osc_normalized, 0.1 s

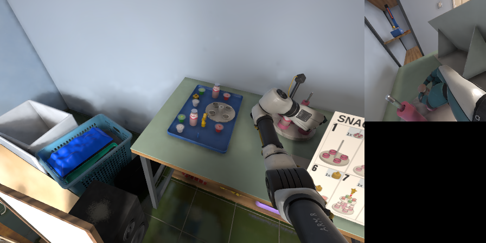R 504 -676 112, 30 -80 -52, -93 -37 2, 12, tips 15 29 124, 15 66 125, 7 45 63, -10 42 56, -22 42 51. Base. Head -14 37. Camera 147 -34 575, 68 -19 -71, -24 -97 2

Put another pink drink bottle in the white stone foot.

[0.000, -0.003, -0.002, 0.000, 0.000, 0.000, 1.00, 0.000, 0.000, 0.000, 0.000, 0.000, 0.000, 0.000, 0.000, 0.000, 0.000, 0.000, 0.000, 0.000, 0.000, 0.000, 0.000, 0.000, 0.000, 0.000, 0.000]
